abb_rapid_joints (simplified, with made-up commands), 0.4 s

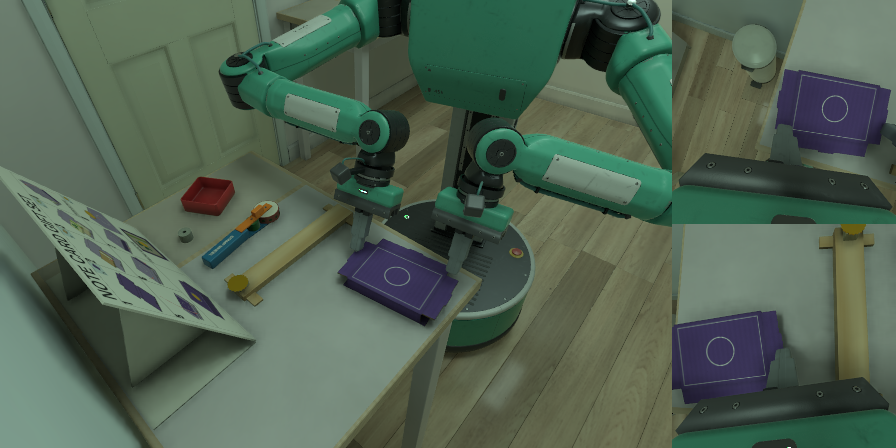R joints 80 26 -85 106 -124 90 82, 609 -50 36, 42 -2 -91, -5 -100 0, 0. L joints 67 35 -66 112 -123 96 63, 595 127 54, 35 -4 -94, -8 -100 1, 0. Torso joints 518. Base. Camera 1087 213 598, -61 -39 -68, -50 86 -5
T_ROB_R: MoveAbsJ [79.7,25.8,-85.4,106.2,-123.6,89.5,82.4], v10, fine, tool0;
T_ROB_R: g_MoveTo 0.0;
T_ROB_L: MoveAbsJ [67.1,35.2,-66.2,112.1,-122.8,96.5,62.8], v10, fine, tool0;
T_ROB_L: g_MoveTo 0.0;
Set_torso [518.0];
Set_base [0.0,0.0,0.0];

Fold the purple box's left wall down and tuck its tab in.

T_ROB_R: g_MoveTo 0.4;
T_ROB_L: MoveAbsJ [66.1,36.8,-66.6,110.1,-126.9,91.9,59.9], v100, fine, tool0;
Set_base [-0.1,0.0,0.0];
